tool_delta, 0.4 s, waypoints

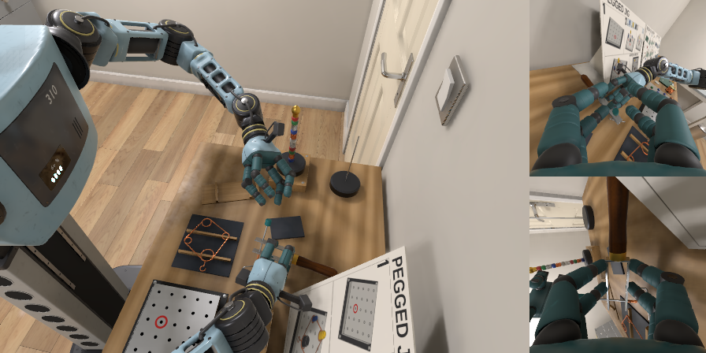R 37 647 333, 32 50 81, -19 87 -46, 24, tips 18 -20 130, 19 20 130, -19 20 130, -19 -21 130. L 22 543 417, 27 24 -93, -83 -44 -35, 24, tips 18 20 131, 19 -20 131, -19 -20 131, -19 20 131. Base. Camera 699, 0 76 65, 100 -1 0

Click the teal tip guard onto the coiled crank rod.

R494497515480493492485t500526488i501459475m501460476r501542472 L514523437503502504501i500500500m500500500r500500500 B500500500
